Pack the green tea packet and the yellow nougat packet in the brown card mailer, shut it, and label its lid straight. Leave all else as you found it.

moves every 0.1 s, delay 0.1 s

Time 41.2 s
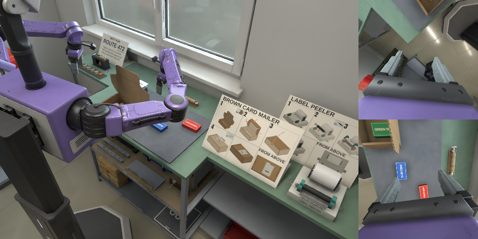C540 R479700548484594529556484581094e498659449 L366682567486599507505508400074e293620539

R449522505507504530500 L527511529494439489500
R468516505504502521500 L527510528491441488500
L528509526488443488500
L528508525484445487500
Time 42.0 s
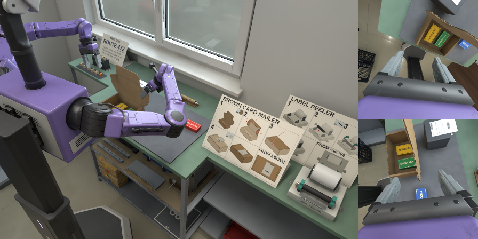C540 R460708549452579539563500577094e496673445 L382688582515597480593479470074e304630548

L529504519468458486500
L529503518465462486500
L529502517462465487500
L529502515460469487500
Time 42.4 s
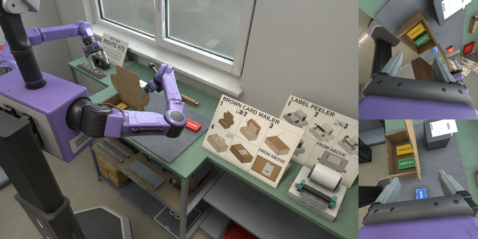C540 R460708549452579539563500577094e496673445 L391690587540584463591466522074e308639550

L530502513457472488500
L530502510456476489500
L529501507456479491500
L525501503461484493500
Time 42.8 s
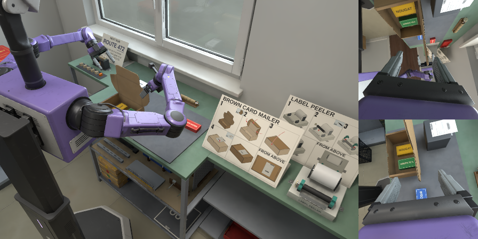C540 R460708549452579539563500577094e496673445 L400691591562558448575475561074e317648552

L520501499468489496500
L512501498479494498500
hold
hold
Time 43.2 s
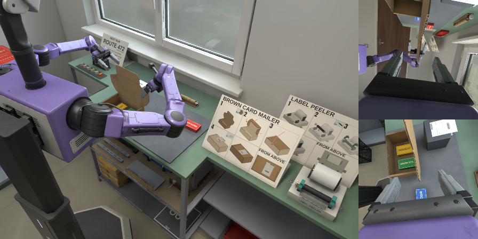C540 R460708549452579539563500577094e496673445 L407691592573534440564497577074e327657552

hold
hold
hold
R496507503500500500460 L506502495500500500460
